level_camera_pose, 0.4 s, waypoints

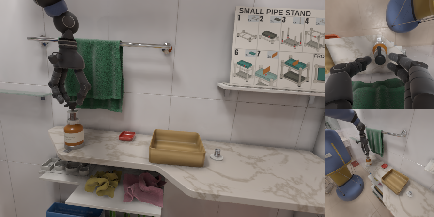R -337 148 649, 0 100 0, -97 0 24, 45, tips 0 -34 177, 15 33 178, -15 33 178. Camera 345, 2 25 97, 100 -7 0
R416537412500600500403500524045t500500500i500500500m500500500

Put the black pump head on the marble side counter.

R416540412500600501403500524045t500500499
